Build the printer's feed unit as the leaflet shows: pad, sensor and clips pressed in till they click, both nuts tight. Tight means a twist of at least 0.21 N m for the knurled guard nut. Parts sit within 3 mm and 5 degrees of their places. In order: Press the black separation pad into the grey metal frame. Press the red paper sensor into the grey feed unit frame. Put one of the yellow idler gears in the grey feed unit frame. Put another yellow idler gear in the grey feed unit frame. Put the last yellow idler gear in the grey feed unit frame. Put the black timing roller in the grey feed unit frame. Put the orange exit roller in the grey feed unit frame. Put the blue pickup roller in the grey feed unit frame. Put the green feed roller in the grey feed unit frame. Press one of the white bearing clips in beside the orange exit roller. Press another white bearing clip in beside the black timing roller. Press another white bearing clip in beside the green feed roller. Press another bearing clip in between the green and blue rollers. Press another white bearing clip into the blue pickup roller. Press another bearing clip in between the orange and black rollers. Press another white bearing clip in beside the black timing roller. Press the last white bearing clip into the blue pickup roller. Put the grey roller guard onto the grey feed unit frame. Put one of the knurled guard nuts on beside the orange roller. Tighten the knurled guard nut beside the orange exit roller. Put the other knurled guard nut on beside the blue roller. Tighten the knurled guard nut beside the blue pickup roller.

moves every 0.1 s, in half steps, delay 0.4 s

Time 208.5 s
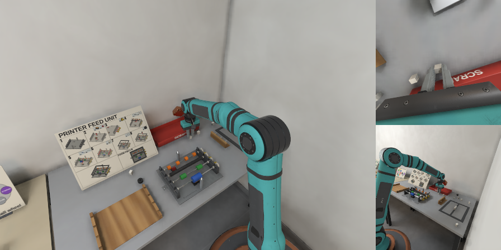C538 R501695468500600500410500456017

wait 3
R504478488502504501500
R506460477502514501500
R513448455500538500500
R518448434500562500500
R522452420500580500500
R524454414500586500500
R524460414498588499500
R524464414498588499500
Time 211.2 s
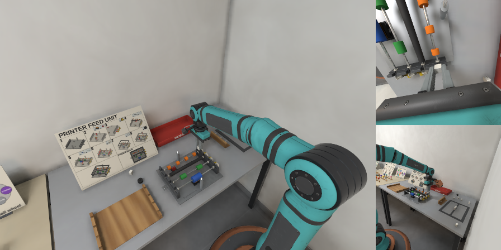C538 R513680428500600500443500582017

hold
hold
hold
R501510496
R500524497
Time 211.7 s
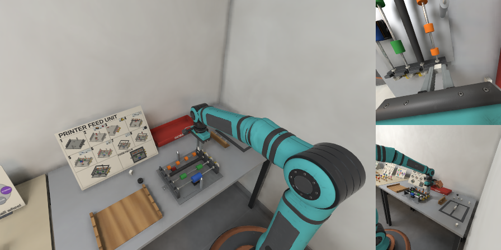C538 R513682428500600500443500582017

R501528498
R501524498500500500500
R501526498
R500522497
R500508497
R500494497
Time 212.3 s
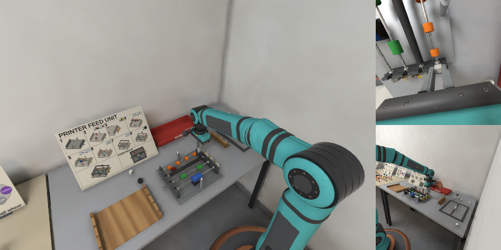C538 R513684428500600500443500582017

R501490498
hold
hold
R500494497
R500498497500500500510
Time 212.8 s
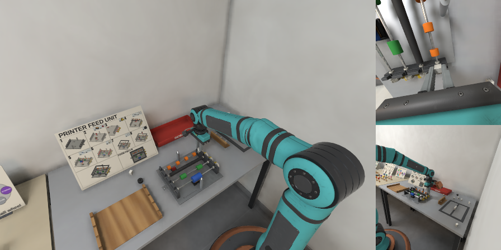C538 R513684428500600500443500582017

hold
hold
hold
hold
hold
R501484498
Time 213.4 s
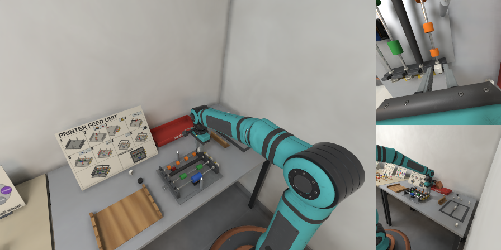C538 R513684428500600500443500582027

R502470501500498500500
R501464516500488500500
R502470536500474500500
R502482563500450500500
R504492581500430500504
R504500591502418501500
